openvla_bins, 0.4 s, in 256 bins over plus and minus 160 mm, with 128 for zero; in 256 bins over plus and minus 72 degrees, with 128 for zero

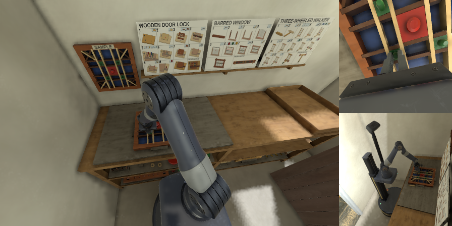R -144 133 829, -3 48 88, 99 -11 10, 15. Base. Head -8 48. Camera 769, 0 -67 -74

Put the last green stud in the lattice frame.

128 125 126 127 128 128 68 128 128 128 128 128
